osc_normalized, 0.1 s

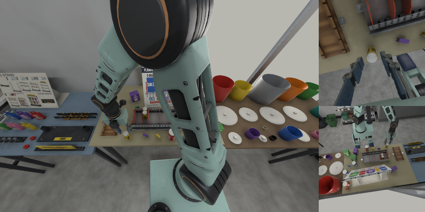R 280 313 903, 0 -1 -100, -6 -100 1, 48. Base. Camera -5 130 1476, 62 -4 -78, -7 -100 0

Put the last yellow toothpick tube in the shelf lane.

[-0.002, 0.000, -0.040, -0.004, -0.002, -0.001, 0.30, 0.000, 0.000, 0.000]
